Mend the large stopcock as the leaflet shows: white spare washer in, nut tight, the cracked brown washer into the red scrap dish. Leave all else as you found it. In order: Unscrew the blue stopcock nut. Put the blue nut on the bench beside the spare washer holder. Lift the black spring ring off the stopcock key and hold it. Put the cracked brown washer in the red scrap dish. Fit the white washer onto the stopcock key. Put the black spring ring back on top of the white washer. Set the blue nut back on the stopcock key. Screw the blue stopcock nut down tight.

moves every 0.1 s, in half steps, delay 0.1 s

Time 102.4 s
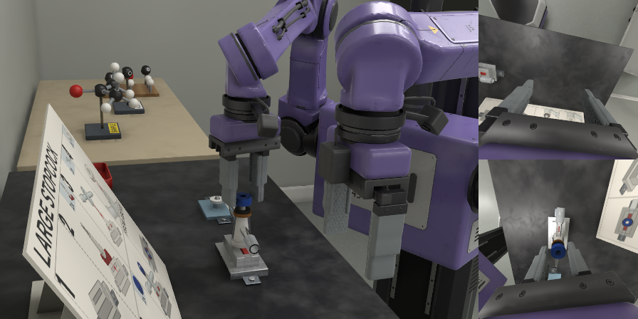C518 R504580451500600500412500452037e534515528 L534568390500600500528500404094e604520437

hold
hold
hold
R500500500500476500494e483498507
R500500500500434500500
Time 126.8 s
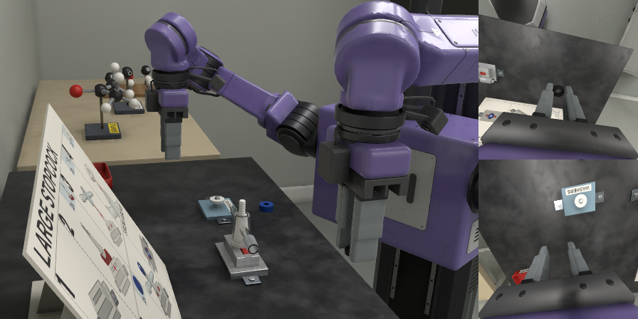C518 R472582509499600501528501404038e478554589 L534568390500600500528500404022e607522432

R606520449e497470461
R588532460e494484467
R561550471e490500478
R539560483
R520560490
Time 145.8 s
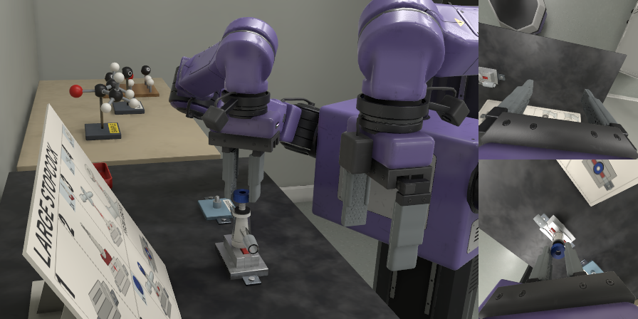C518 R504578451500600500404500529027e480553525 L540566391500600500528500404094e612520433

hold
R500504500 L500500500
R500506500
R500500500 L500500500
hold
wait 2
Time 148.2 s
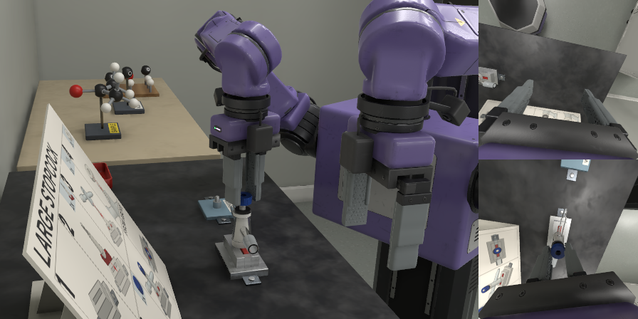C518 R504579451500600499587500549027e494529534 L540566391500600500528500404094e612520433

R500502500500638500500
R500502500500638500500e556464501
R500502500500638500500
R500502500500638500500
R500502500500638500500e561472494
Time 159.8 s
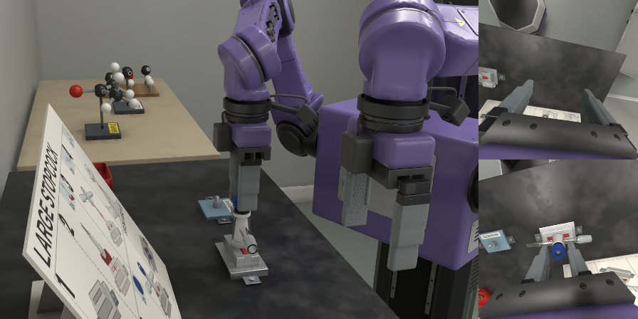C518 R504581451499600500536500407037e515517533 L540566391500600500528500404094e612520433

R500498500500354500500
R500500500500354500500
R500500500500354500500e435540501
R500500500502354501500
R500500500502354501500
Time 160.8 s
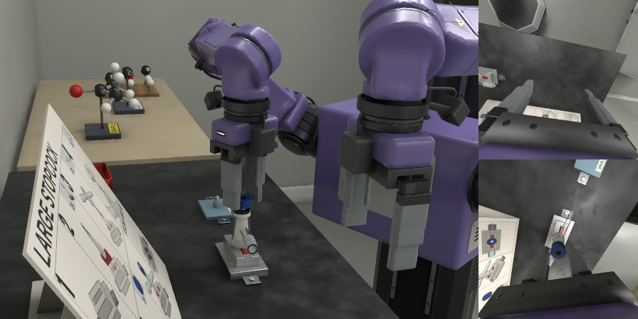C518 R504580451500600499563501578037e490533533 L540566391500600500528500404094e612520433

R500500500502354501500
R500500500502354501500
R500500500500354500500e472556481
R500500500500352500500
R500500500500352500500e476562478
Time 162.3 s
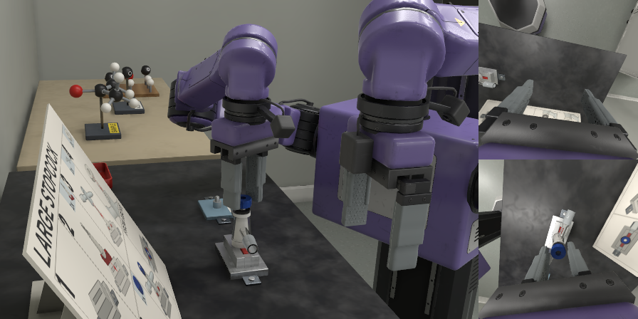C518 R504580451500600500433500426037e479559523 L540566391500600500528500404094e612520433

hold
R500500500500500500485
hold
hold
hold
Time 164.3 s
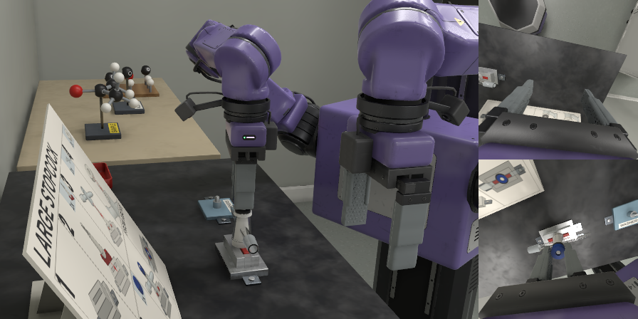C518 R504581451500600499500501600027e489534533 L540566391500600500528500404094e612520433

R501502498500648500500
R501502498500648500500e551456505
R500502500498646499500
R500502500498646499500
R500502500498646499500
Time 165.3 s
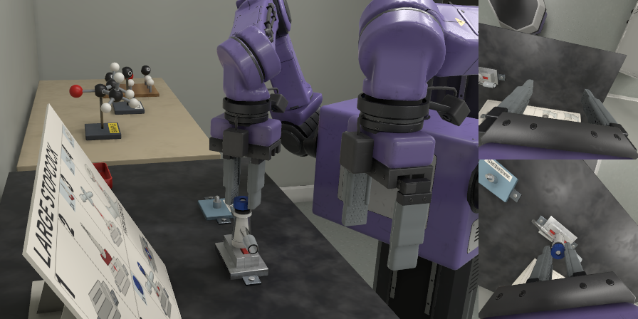C518 R504581451500600500591500459027e513517534 L540566391500600500528500404094e612520433

R500502500499646502500
R500502500499648502500e559490485
R500502500499648502500e542496488
R498502499500648500500e519498493
R498502499498646499500e509500497
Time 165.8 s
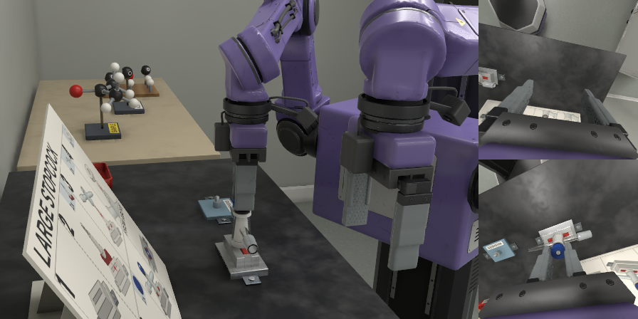C518 R504581451499600500500500400027e526515531 L540566391500600500528500404094e612520433

R497502501498646499500
R499502502499646502500e539500489
R500502500499622502500
R500502500499578502500
R500502500500536500500
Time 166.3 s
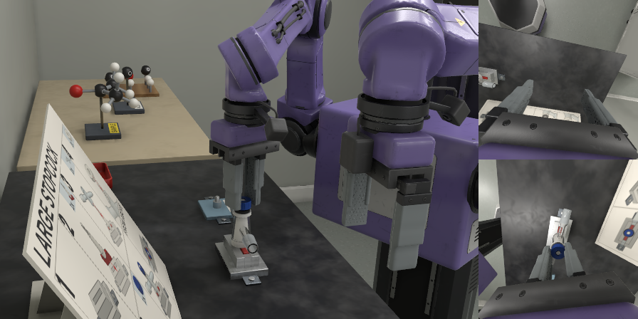C518 R504581451500600500417500445027e532515529 L540566391500600500528500404094e612520433

hold
hold
hold
R500502500500498500511
hold
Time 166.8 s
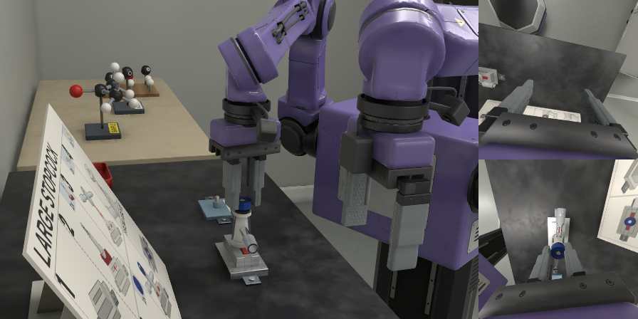C518 R504581451500600500412500453027e533515528 L540566391500600500528500404094e612520433

hold
hold
R500500500500492500500
R500500500500454500500
R500500500500408500500
R499500502500372500500
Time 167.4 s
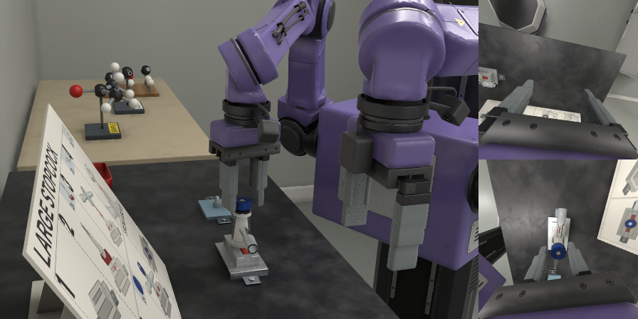C518 R504581451500600500415500447038e533515528 L540566391500600500528500404094e612520433

R499500502500358500500
R500498500500354500500e431508520
R500500500502352501500
R500500500502352501500
R498500499500352500500e427520513
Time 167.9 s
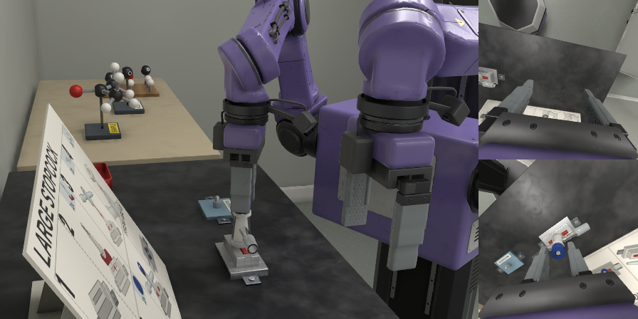C518 R504581451499600500495500400038e521515532 L540566391500600500528500404094e612520433

R500498500500354500500
R500498500500354500500e426530510
R500500500502354501500
R500500500502352501500
R500500500502352501500e435540501
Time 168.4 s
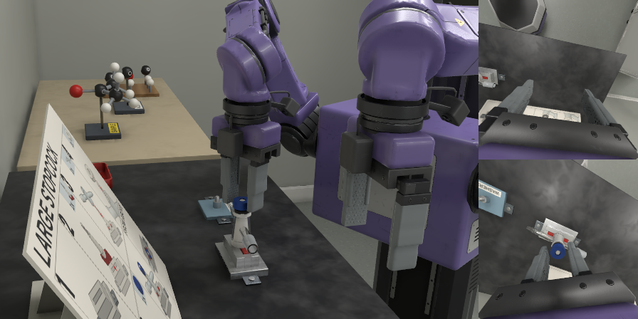C518 R504581451499600499584500446038e506520535 L540566391500600500528500404094e612520433

R500500500500354500500
R500500500500354500500
R500500500500354500500e447548494
R500500500502352501500
R500500500502352501500e454554488
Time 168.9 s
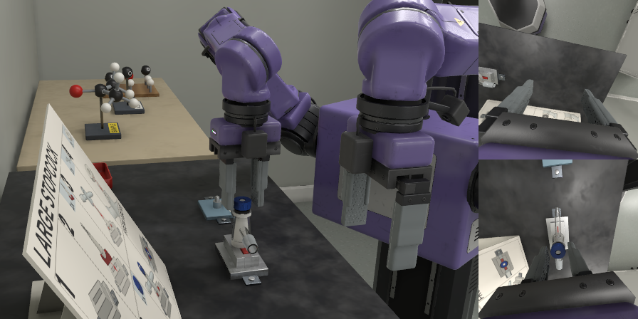C518 R504581451500600499589501545038e494529534 L540566391500600500528500404094e612520433

R500500500502354501500
R500500500500354500500e459556485
R500500500500354500500
R500500500500354500500
R500500500502352501500e472556481
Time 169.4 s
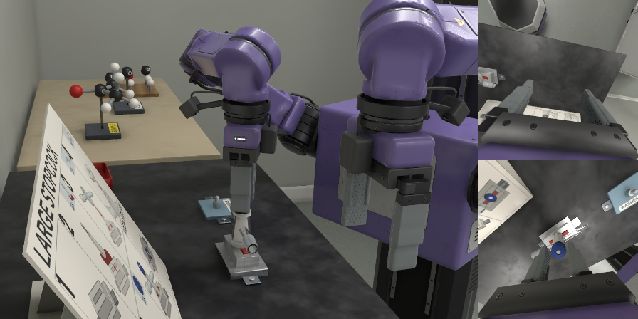C518 R504581451500600499505501600038e485540531 L540566391500600500528500404094e612520433

R500500500500354500500
R500500500500352500500e478562476
R500500500500354500500
R500502500502354501500
R500500500502354501500e493538483
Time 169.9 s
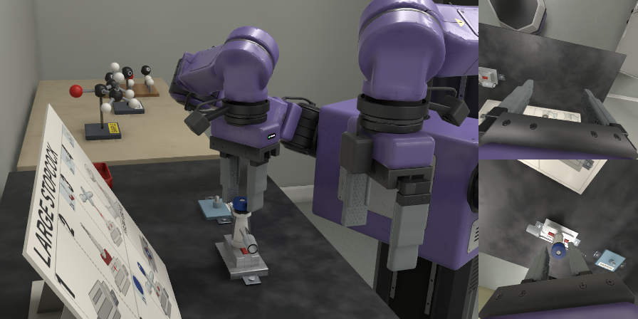C518 R504581451500600500416500554038e480551527 L540566391500600500528500404094e612520433

R500500500500352500500e495524488
R502500501500352500500e497510497
R502500501500352500500
R500500500499360502500
R500500500500400500500
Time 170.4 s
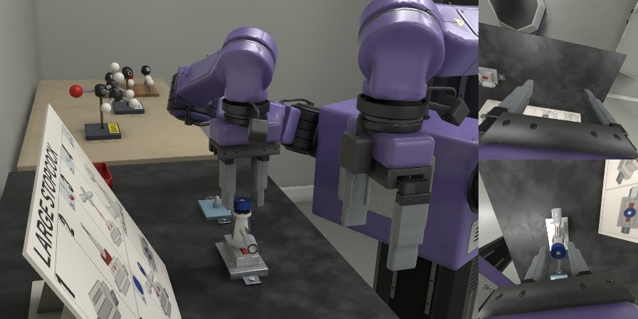C518 R504581451500600500407500464038e479557525 L540566391500600500528500404094e612520433

R500500500500446500500
hold
R500500500500496500463
R500500500
hold
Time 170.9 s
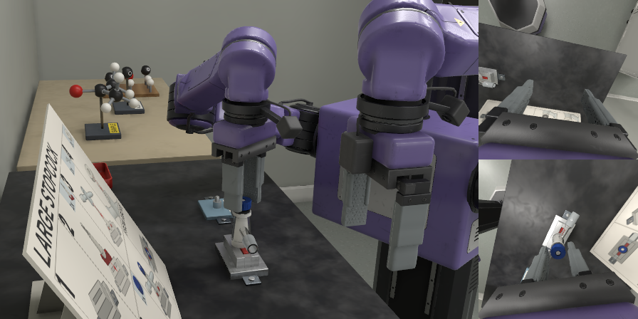C518 R504581451500600500439500421036e479560523 L540566391500600500528500404094e612520433

hold
R500500500500508500500
R500502500500546500500
R500502500500592500500
R500502500500628500500
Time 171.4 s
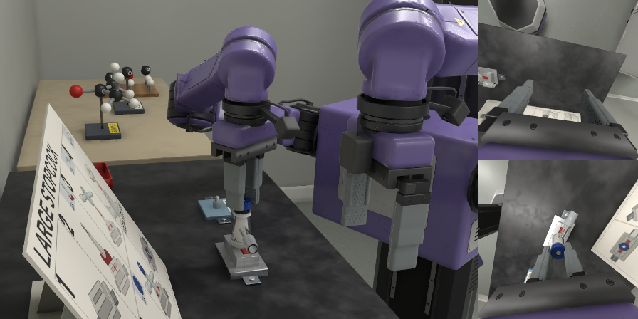C518 R504581451500600500431500428026e479560523 L540566391500600500528500404094e612520433

R500502500500642500500
R500502500500644500500
R500502500498644499500e518446524
R500502500498644499500
R500502500498644499500
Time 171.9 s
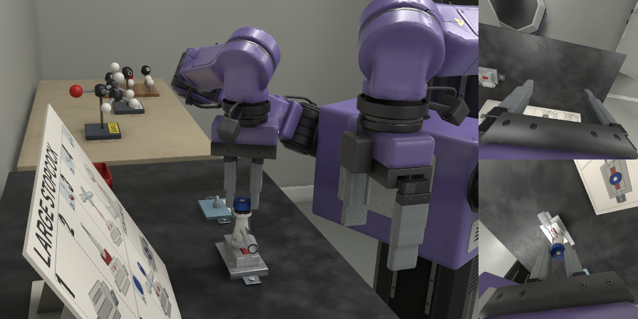C518 R504581451500600500402500519026e482547528 L540566391500600500528500404094e612520433

R500502500499644497500e526450519
R502502501498646499500
R502502501498646499500
R502502501500646500500e536450513
R500502500498644499500
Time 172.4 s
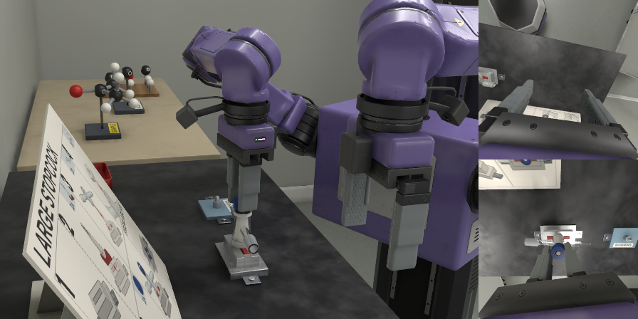C518 R504581451500600500466500594026e487537532 L540566391500600500528500404094e612521433

R501502498498644499500
R501502498498644499500e546454508
R501502498500646500500
R500502500500646500500
R500502500500646500500
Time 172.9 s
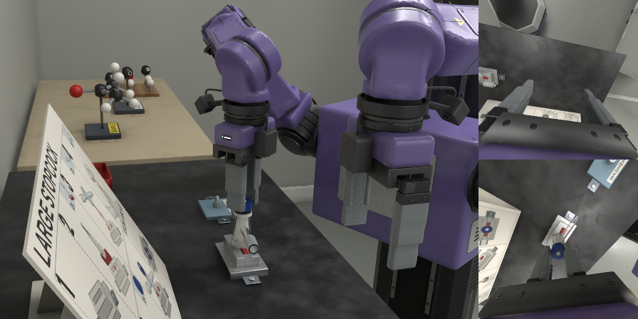C518 R504581451500600499563501577026e496527535 L540566391500600500528500404094e612520433

R500502500500644500500e561462500
R501502498500644500500
R501502498500644500500
R499502497500646500500
R498502499499646502500e568478490
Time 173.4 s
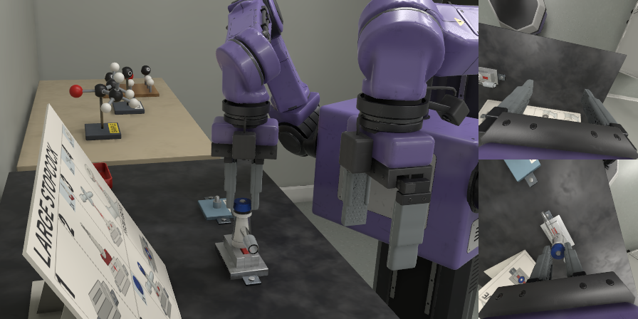C518 R504582451500600500599500485026e509519534 L540566391500600500528500404094e612520433

R498502499499646502500
R500502500499644502500
R498502499500644500500
R500502500500644500500e550494486
R500502500500646500500e526498491
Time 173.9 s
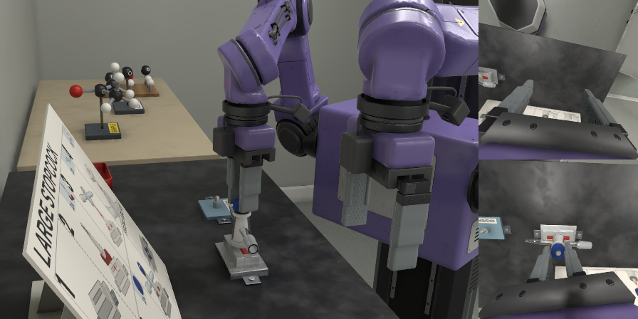C518 R504582451500600500538500407026e523515532 L540566391500600500528500404094e612520433

R500502500499646502500e511498497
R498502499499640502500e503498499
R497502501500616500500e497500501
R497502501500588500500
R499502502500566500500
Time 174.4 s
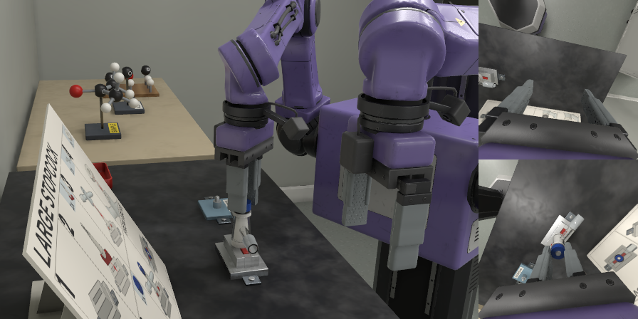C518 R504582450500600500452500412026e527515530 L540566391500600500528500404094e612520433

R499502502499556502500
R500500500500496500500
R500500500
hold
hold
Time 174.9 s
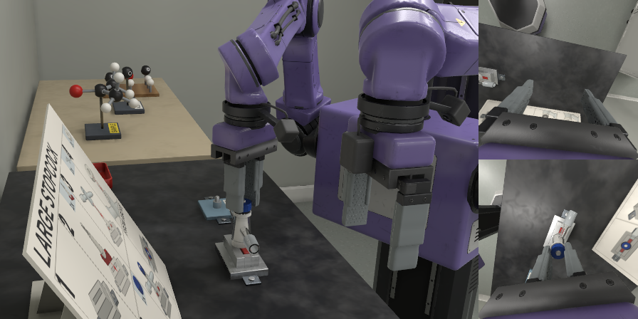C518 R504582451500600500435500424027e528515530 L540566391500600500528500404094e612520433

hold
R500500500500498500518
hold
hold
hold
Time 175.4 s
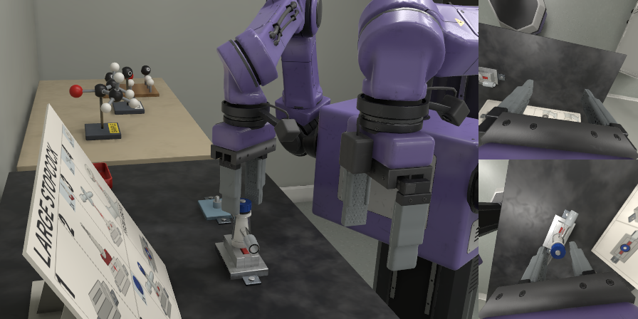C518 R504582451500600500437500423044e528515530 L540566391500600500528500404094e612520433

R502498501
R502484501
R502466501
R500446506500496500500
R502438515500490500540
R504438535500474500540
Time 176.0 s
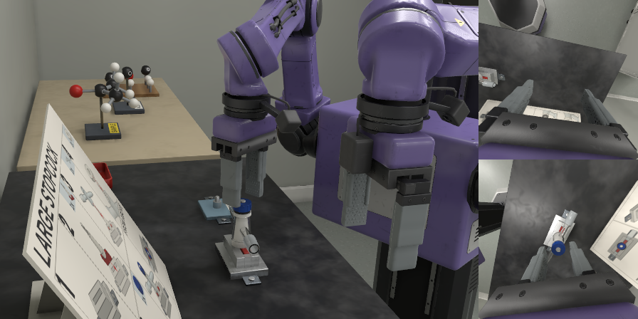C518 R504578451500600500437500422044e528514531 L540566391500600500528500404094e612520433

R509446559500456500535e480480569
R512456588500442500500e453480603
R517468612500436500500e424490629
R517476625500434500500e404508640
R518482629500434500500e394528639
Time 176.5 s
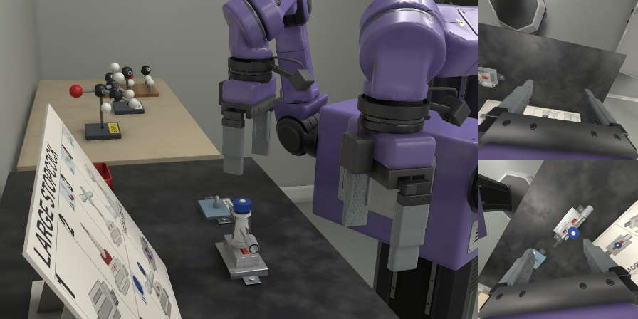C518 R506567463500600500462500407094e522511546 L540566390500600500528500404094e612520433

R517484621500434500500e395544622
R516486608502436501500e402556599
R513490584502436501500e411560569
R508492561502436501500e420560540
R505496537503452499500e442544519
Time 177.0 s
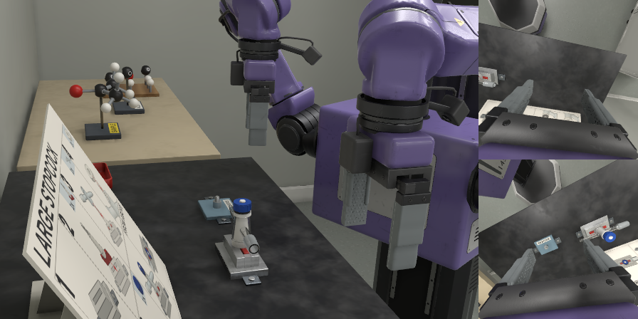C518 R509564487500600499508499400094e502519570 L540566391500600500528500404094e612520433

R500498519503472499500
hold
hold
hold
R500500500500500500500
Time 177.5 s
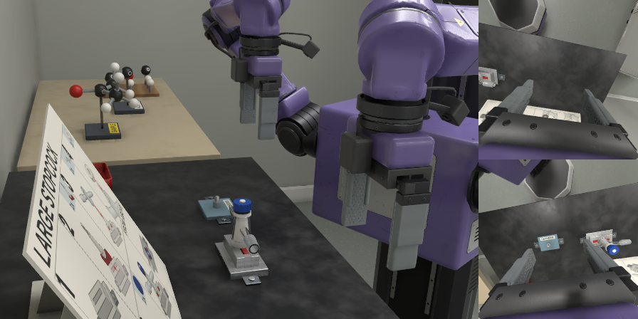C518 R510563492500600500529500404094e494525572 L540566391500600500528500404094e612520433

hold
hold
hold
hold
hold
